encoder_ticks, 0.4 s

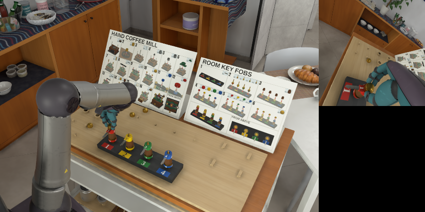R joints 2 17 18 105 38 53 -93, 441 204 947, -1 -1 -100, 7 100 -1, 18, tips 15 30 124, 24 62 125, 6 63 125, -10 41 57, -22 42 51. Torso joints 584. Base. Camera -104 -610 1783, 56 55 -61, 69 -72 -1
2068,2243,2247,3237,2479,2654,994,18,15,30,124,24,62,125,6,63,125,-10,41,57,-22,42,51,584,0,0,2048

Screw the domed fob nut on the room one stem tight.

1945,2120,2185,3381,2375,2333,1537,2,17,45,119,23,54,123,6,57,123,-10,42,56,-21,41,52,584,0,0,2048
